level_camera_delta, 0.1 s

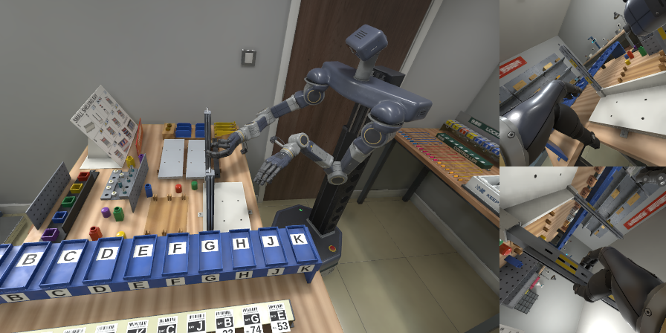R -114 585 856, -98 3 -18, 18 3 -98, 35, tips 16 28 124, 23 78 125, 6 77 125, -10 41 58, -19 36 58. L 123 643 744, -33 83 -45, 57 55 61, 96, tips 15 12 123, 21 -106 124, 4 -106 125, -13 -107 122, -28 -104 102. Base. Camera 1610, 6 61 79, 100 -10 0

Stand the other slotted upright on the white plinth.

R501506500500500500485t502531488i499482497m500484496r500500499l501500500 L500500500 B500500500
